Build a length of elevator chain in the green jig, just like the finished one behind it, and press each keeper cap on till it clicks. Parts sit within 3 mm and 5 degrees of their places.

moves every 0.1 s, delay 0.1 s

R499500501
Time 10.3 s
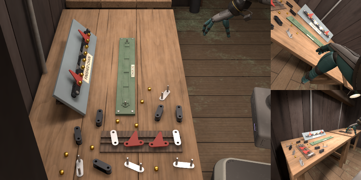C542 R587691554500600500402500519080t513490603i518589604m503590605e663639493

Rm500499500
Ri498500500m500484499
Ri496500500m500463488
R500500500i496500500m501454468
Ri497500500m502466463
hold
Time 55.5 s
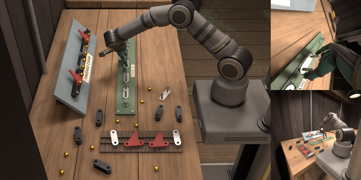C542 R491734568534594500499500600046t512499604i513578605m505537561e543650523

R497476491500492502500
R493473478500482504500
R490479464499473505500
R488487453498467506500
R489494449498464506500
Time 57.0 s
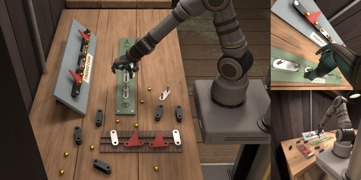C542 R488725528504599510408500538045t512500604i513578605m505537562e568624508

R519502484494473500500e525501529
R518502488495477500500
R517501490495479500500
R519499490494477500500
R525498490493473500500
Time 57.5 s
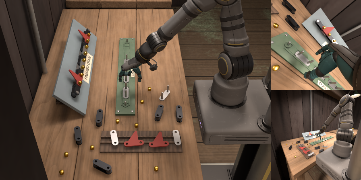C542 R496726520502600504400502501045t512500604i513578605m505537562e578624518

R532496491493468500500
R538495493493465500500
R543496495493464499500
R547498498493463497500
R550502499493463495500
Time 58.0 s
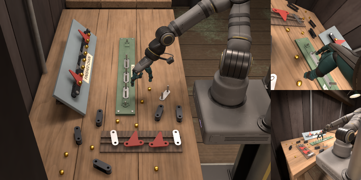C542 R509725516503600496408501460045t512500604i513578605m505537562e600647548

R551508501494462495500
R546512502494465494500
R536514502495470495500
R523513502497479495500
R512509501
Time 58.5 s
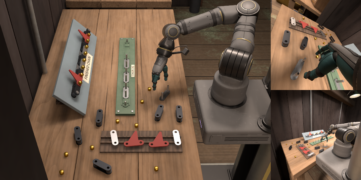C542 R529728517512599491441499420045t512500604i513578605m505537562e613669555

hold
R501501500500498499500
hold
hold
R501509499
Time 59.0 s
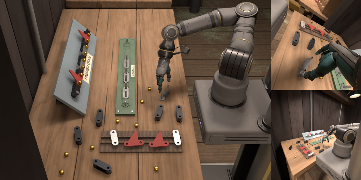C542 R532729517514599491447500415045t512500604i513578605m505537562e612670556

R502517498500499499500
R502521497
R502519498
R501513499e501509502
Re501506501
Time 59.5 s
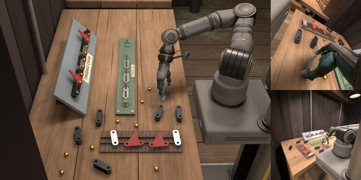C542 R533736516515598491448500415045t512500604i513578605m505537562e611672556

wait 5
R499500500
hold
hold
R498500500499501500500t500501500i500499500
R498500500499501501500t500504500i500497500
Rt500506500i500495500
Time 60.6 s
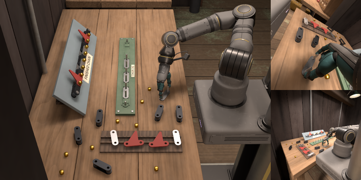C542 R533737516515598491447500415044t512500604i513578605m505537562e612673556

Rt500506500i500495500
Rt500505500i500495500
Rt500501500i500499500
Rt500505500i500495500m500500499
Ri501494500m500500497
Rt501506500
Rt501507500i500493500m500500497
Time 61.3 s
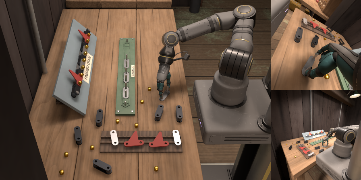C542 R532737516514599490447499415036t512506604i513573605m505537559e612673556

Rm500500497
hold
hold
R499488501500501500500
R498476503501504499500
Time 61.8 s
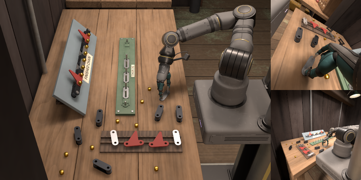C542 R532737516514599490447499415036t513506604i512573605m505537557e612673556

R494468511502513499500
R490470519503523498500
R484478529503531497500
R481487536503535496500
R478494540503536496500e501478492
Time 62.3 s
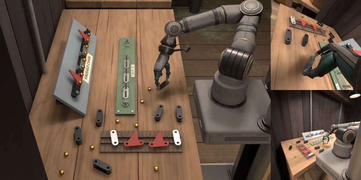C542 R529726523514598490427503431036t513506604i512573605m505537557e616666553

R478497542503536496500
R478499542502537496500
R478500542502537495500
R478500542501537495500
R478499542501536495500
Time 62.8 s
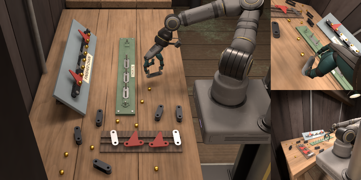C542 R520726541515598485403512481036t513506604i512573605m505537557e612654550

R478499542501536495500
R478500542500536495500t499506500m500500499
R478500542500537495500e467477491
R478500542499537495500
R478499542499537495500
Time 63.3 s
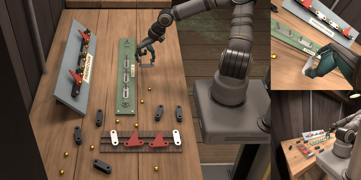C542 R511726558512596477407519531036t512506604i512573605m505537556e600644546

R478499542498536495500
R478499542498537496500
R479499542498537496500
R479499542497537496500e465505500
R480499542497536496500
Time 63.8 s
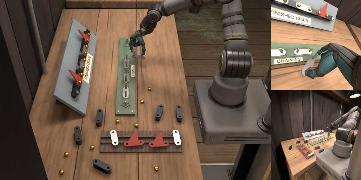C542 R503726573505595469432526568036t511506604i512573605m505537556e588641545

R480500542496536497500
R480501541496537497500
R481503539496537498500
R483506535496536499500
R487508527496531499500
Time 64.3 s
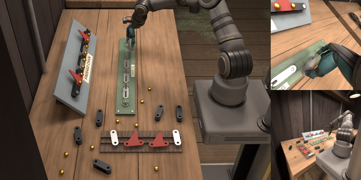C542 R495726590492593464475533591036t511506604i512573605m505537556e573647546

R491509519497524499500
R495507510498515500500
hold
R499501501
hold
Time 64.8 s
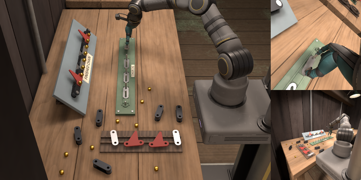C542 R491728596482592464500537593036t511506604i512573605m505537556e565653547

hold
R500503500500501501500t501506500
R500507500500503502500
R501509500
R500508501
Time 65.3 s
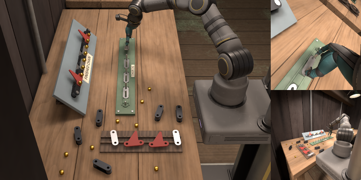C542 R491730596480591464501537593036t512506604i512573605m505537556e565654547

R500505501502500501500
R500503500505500500500e501497499
R500503497512500500500e500488493
R500504494517500500500
R499504492522500500500
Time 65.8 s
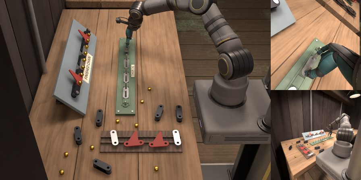C542 R492732596479594471502530595037t512504604i512571605m505537556e566653546

R499505491523500500500i501496500
R499505491521500500500
R500504493516500500500
R500502495510500500500
R500501497
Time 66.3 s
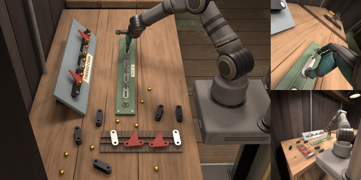C542 R492734594480598500502501600037t512505604i513572605m505537556e560644536

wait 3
Rt501505500i500495500
Rt500502500i500498500
Rt500499500i500501500
Rt500498500i500501500
Rt500498500i500502500
Rt500497500i500502500
Rt500495500i500505500m500500501
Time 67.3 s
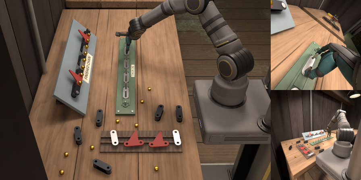C542 R492734593480598501502499600040t512504604i513575605m505537556e559644535

Rt500496500i500504500m500500504
Rt500498500i500502500m500500505
Rm500500504
R499498500m500500503
R499486499500499500500
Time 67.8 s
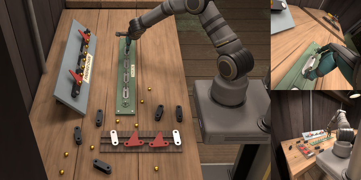C542 R492734593480598501502499600045t512500604i513579605m505537561e559644535

R499473495500497500500
R498465481500491499500
R497464465500484498500t501504500i500496500
R494472447500478497500t501510500i500490500
R493481436500476497500t500513500i500487500
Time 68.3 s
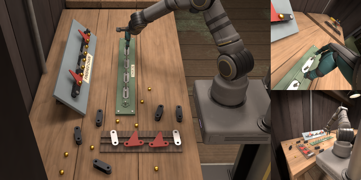C542 R491723584481598498488499599039t513504604i513574605m505537562e564635529

R490491429500474497500t500502500i500498500e513478475
R488496426501474497500t500505500i500495500m500500499e509483478
R487499427501474497500t500500501i500497500m500500501
R485500427501474497500t500504500i500495500m500500501
R484500427501474497500t500504500
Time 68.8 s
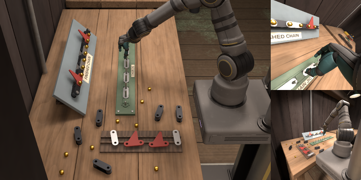C542 R487720558486599494457499590028t513510605i513566605m505536562e568629521

R482500428501475497500t500504500
R481500428501475497500i500497500m500500499
R480500429501475498500t500505499i500494499m500500497
R478500429501474498500t500501500i500499500m501500500e491503495
R477500430502474498500i500502500m500500501e487506498
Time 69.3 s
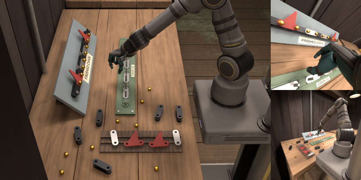C542 R479720526493599493425499566020t513516604i513561605m505536561e566627514

R475500430502474498500
R474500431502474499500
R472500431502474499500
R471500432502474499500
R469500432503474499500e469521500
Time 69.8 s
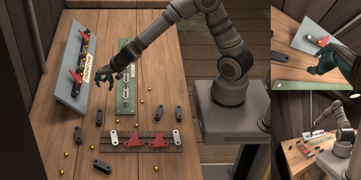C542 R468720498497600494406500535022t513515605i513564605m505536562e557631514

R468500433503475499500e466525499
R467503433502475500500e463530496
R466508434502475500500e461535491
R466518437502474500500e460541487
R468526443502475501500e462545485
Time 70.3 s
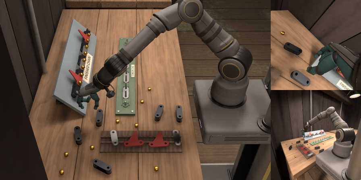C542 R455722471500600498400500500022t513515605i513564605m505536562e542644511

R475528456502478501500
R482523470502483501500
R490514484501489501500
hold
hold
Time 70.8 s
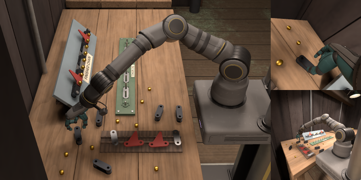C542 R447731459500600500402500478022t513515605i513564605m505536562e534655508

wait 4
R500499501
hold
R501499501
hold
hold
hold
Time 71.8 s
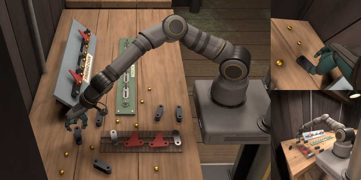C542 R448731458500600500403500477022t513515605i513564605m505536562e534656508

R499507500
R499515500
R499519500
R500517501t500502500i500498500
R500512501t500505500i500497500
Rt500501500i500499500
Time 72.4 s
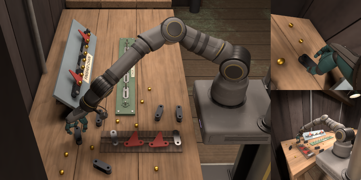C542 R447736458500600500403500477021t513516605i513563605m505536562e532658507

hold
R500501500
hold
Rt500505500i500496500
hold
Rt500505500i500496500
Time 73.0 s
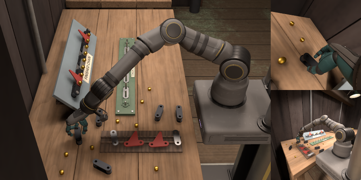C542 R447738458500600500403500477019t513518605i513561605m505536562e532658506

Rt500505500i500496500
Rt500505500i500496500
Rt500499500i500496500
Rt500501500i500499500
Rt500507498i500495499m500500499
Rt501513496i501490497m500500497
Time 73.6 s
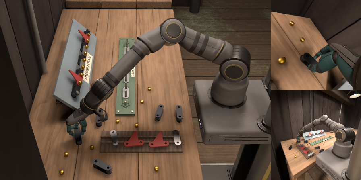C542 R447738458500600500403500477011t513522605i513556605m505536562e532658506

Rt501515495i501488496
Rt501513496i502488496m500500497
Ri502487496m500500497
hold
Rm500500497
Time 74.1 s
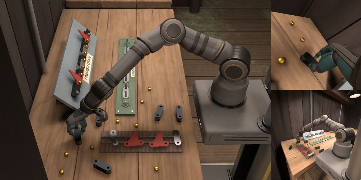C542 R447738458500600500403500477008t513525604i513556605m505537558e532658506

hold
hold
R501485502m500500498
R504470504500501500500
R512458513500502500500e517474515
R522456523500504500500m500501499
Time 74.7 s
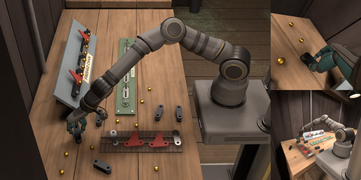C542 R447734459500600500403500477008t513525604i513555605m505537554e533657507

R533464535500505500500
R540473543500506500500
R545485548500506500500
R547493550500506500500
R548498550500506499500e546467512
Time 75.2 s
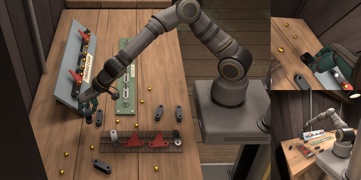C542 R461721473499600500401499485009t513525604i513555605m505538553e550638516

R547500549500506499500e546470508
R547500549500506499500e546473503
R547501549500506500500e545475497
R545503547500506500500e542478492
R541505543500506500500
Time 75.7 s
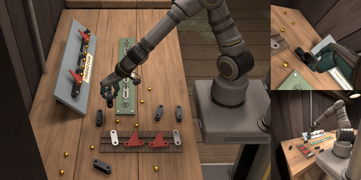C542 R480720493498600500400498493009t513525604i513555605m505538553e569626517

R531507533500505499500
R522508523500504499500
R512506513
hold
hold
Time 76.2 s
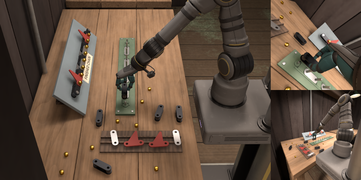C542 R491723504499600500400499499009t513525604i513555605m505538553e575623513

hold
hold
hold
hold
R499500500
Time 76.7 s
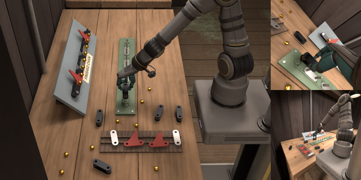C542 R491723505499600500400499499009t513525604i513555605m505538553e575623513

R499501500
hold
hold
hold
hold
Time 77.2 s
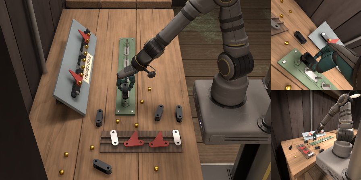C542 R491723504499600500400499499009t513525604i513555605m505538553e575623513

R499502500501500501500
R500503500
R500504499e496499489
R501504500e498501501
R500505500e498503510
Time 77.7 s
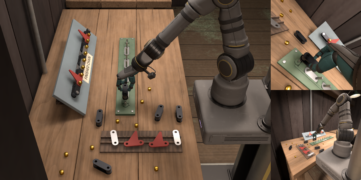C542 R491724504498600501400498499009t513525604i513555605m505538553e573623509

R500506501e497504515
Re498504512
hold
hold
hold
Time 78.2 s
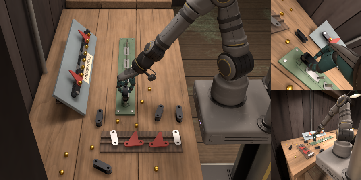C542 R491726504498600501400498499009t513525604i513555605m505538553e573624513

hold
R499506500
R499513500
R499518501
R499517501
R500514500
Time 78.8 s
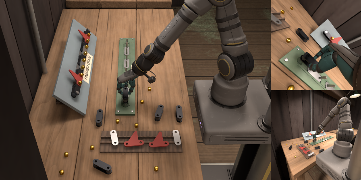C542 R491730504498600501400498499009t513525604i513555605m505538553e570628522

R500510500
hold
hold
hold
hold
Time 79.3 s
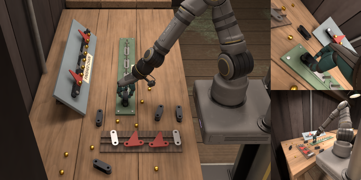C542 R491734504498600501400498499009t513525604i513555605m505538553e569630526

R500500500t500506498i501493498
Rt499500500i500499500
Rt500499500i500501500
Rt500499500i500502500
Rt500498500i500502500
Rt500498500i500503500
Rt500494500i500505500m500499503
Ri500503500m500499506
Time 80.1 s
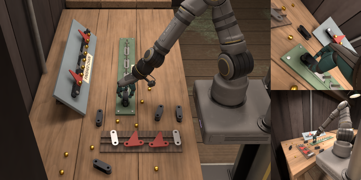C542 R491734504498600501400498499014t512522604i513559605m505538553e569630526

Ri500502500m500499506
Rm500500505
R499496500m500500504e501495492
R498488499500499500500e504488481
R492483495500497500500e501486472
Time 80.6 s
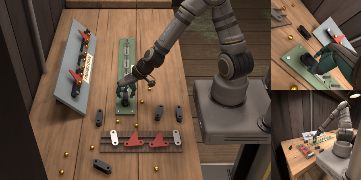C542 R491733504498600501400498499020t512517604i513562605m505536561e569630525

R483484487500493500500e493489468
R473488481500489500500t500498500i500501500e484495468
R464492473500486500500e476507489
R459494467500485501500e472519513
R457497461500484500500e468530529
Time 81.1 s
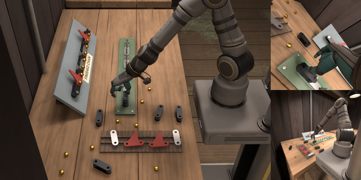C542 R484728499498600501401498489021t512516604i513563605m505536562e566627515

R458499457500483500500e465537530
R461499453499482500500e463540522
R466499450499481500500
R472499448500481500500
R478500446500481500500
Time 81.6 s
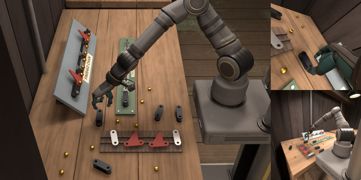C542 R467728480499600500407499463022t512515604i513563605m505536562e549644525

R484500444500481500500
R490500443500481500500
R496499442500481500500e475527485
R502499441500481500500
R508500440500481500500
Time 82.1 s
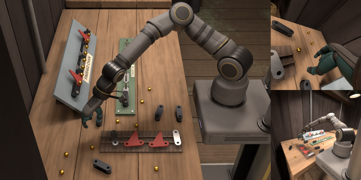C542 R461728459499600500419499442022t512515604i513563605m505536562e540653521

R514500438499481500500
R520501438499481500500
R524503440500481500500
R523506449500482500500
R519508461500485499500
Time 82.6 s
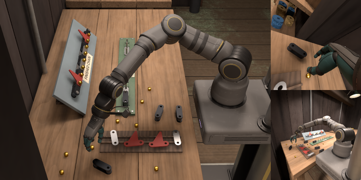C542 R467728434499600500437499422022t512515604i513563605m505536562e533660512

R513508476500490499500e493514490
hold
R503502496500498500500
R501500500
hold
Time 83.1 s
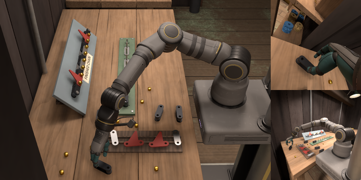C542 R472731423500600500448500414022t512515604i513563605m505536562e530664507

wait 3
R500499501
hold
hold
R501507501
R501514501
R501519501
R500517501t501500500
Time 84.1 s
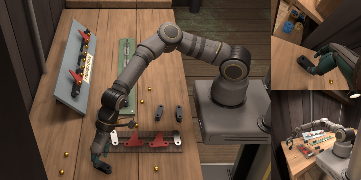C542 R472733424500600500449500414022t512515604i513563605m505536562e530665507

R500512501t501505500i500496500
Rt500501500i500499500
R500503501t500505500i500495500
Rt500499500i500501500
Rt500501500i500498500
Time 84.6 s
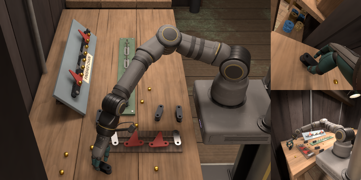C542 R472737424500600500449500414017t513519604i513560605m505536562e529667506

Rt500504500i500495500
Rt500504500i500495500
Rt500504500i500495500
Rt500504500i500495500
Rt500504500i499500500
